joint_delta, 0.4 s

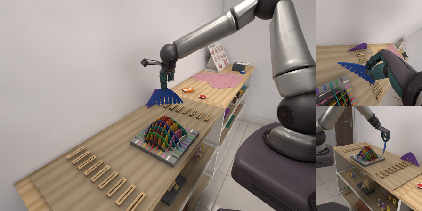R joints 33 41 63 101 -89 63 100, 606 26 216, 9 -6 -99, 82 -57 11, 0, tips 15 39 124, 23 53 125, 6 52 125, -10 42 56, -22 42 51. Torso joints 663. Base. Camera 14 503 524, 71 -52 -48, -61 -79 -5

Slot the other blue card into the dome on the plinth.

R385438514518632708704500t502515494i498492497m500493497r500500500l500500500 B500500500
